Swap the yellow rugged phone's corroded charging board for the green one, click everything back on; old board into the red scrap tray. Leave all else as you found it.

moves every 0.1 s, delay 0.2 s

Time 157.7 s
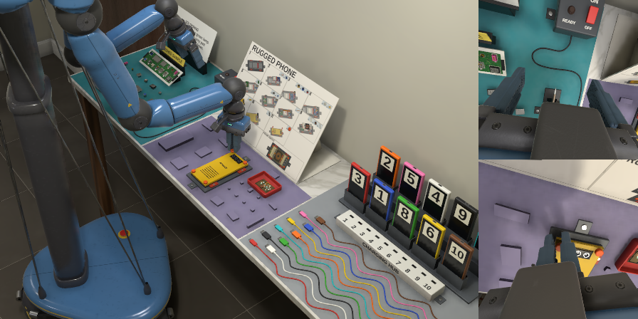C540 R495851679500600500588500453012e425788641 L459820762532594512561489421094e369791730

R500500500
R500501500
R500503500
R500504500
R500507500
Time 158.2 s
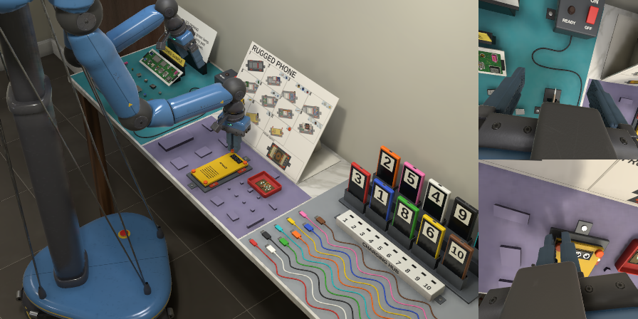C540 R495852679500600500588500453012e425788641 L459820762532594512561489421094e369791730

R500513500
R500516500
hold
R500511500
R499504500
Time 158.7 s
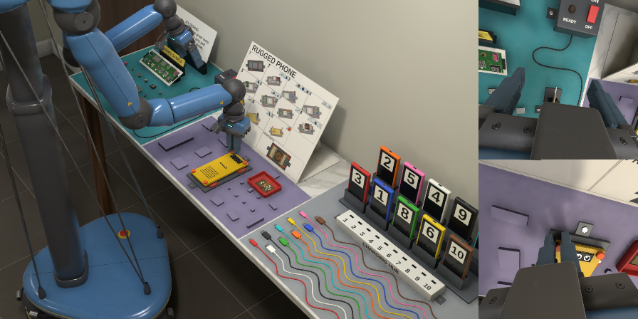C540 R495853679500600499588499453012e426787642 L458819762532594512560489421094e369791729

R499501500
R500500500
R500500500
hold
hold
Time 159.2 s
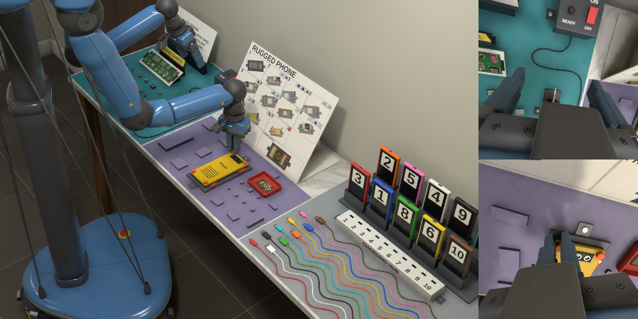C540 R495853679499600500588500453012e425788641 L459820762532594512561489421094e369791730

R500500500500500500540
R500500500500500500540
R500500500500500500540
R500500500500500500540
R500500500500500500536
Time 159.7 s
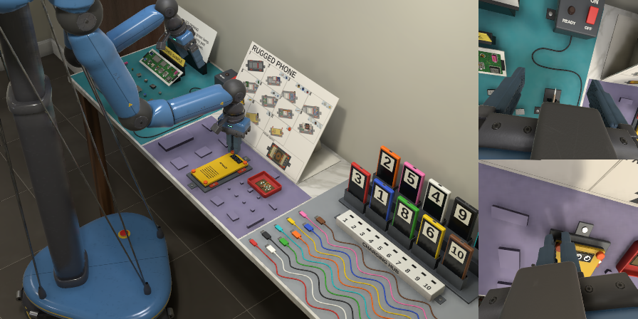C540 R495853679500600500588500453017e425788641 L459820763532594512561489421094e369791730

hold
R500500500
hold
R499494500500501500500
R499484499500503500500
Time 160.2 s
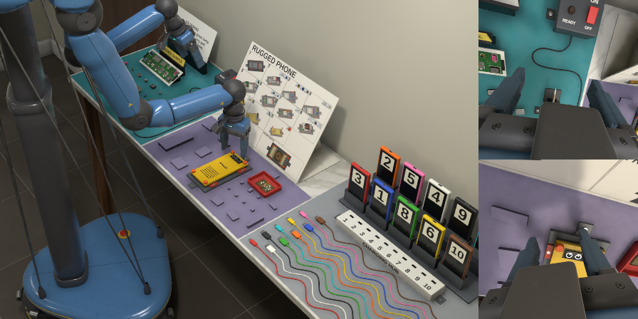C540 R495853679500600500588500453060e425788641 L459820762532594512561489421094e369791730

R496474495500507500500
R490466488500512500500
R482471478500515500500
R474485468500516500500
R471496463500516501500
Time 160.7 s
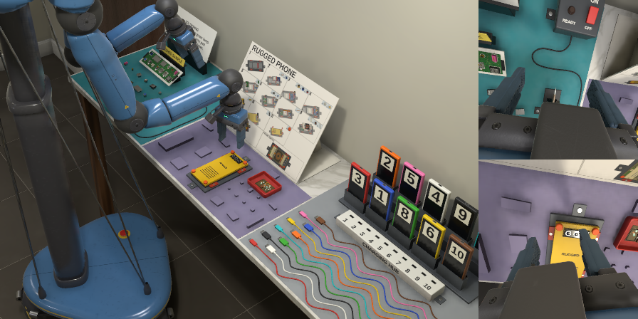C540 R492841675501600500581500441060e422789639 L459820763532594512561489421094e369791730

R472500465500514501500
R477501472500511500500
R483501479499509500500
R490500488499506500500
R496500495
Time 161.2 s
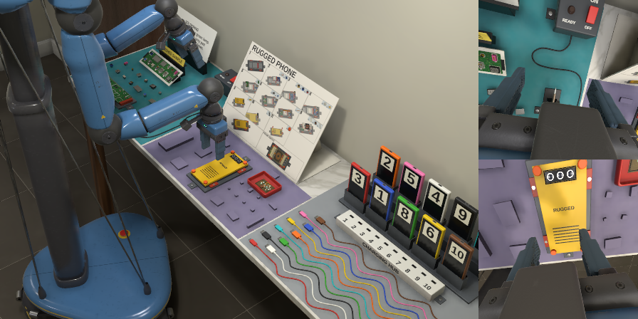C540 R478839658500600501563500422060e405792630 L458820762532594512561489421094e369791730

hold
hold
hold
hold
hold
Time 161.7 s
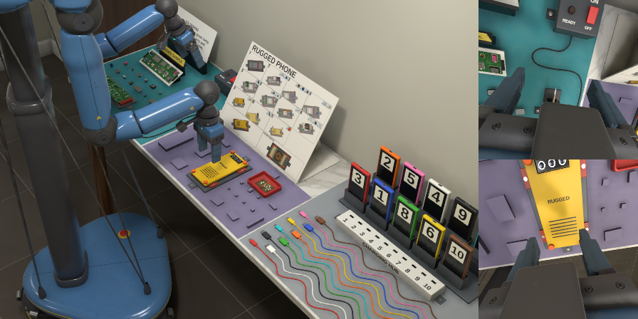C540 R477839656500600500560500420060e402792628 L459820762532594512561489421094e369791730

hold
hold
hold
hold
hold
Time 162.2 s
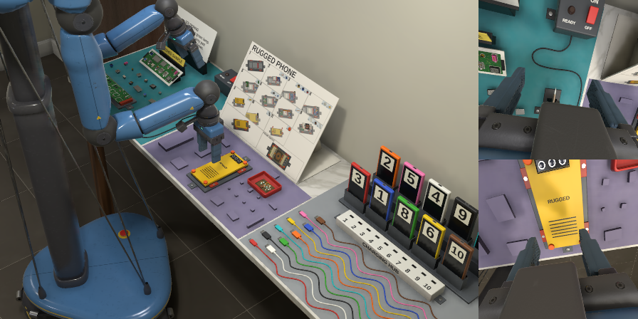C540 R477839656500600500560500420060e402792628 L459820762532594512561489421094e369791730

done
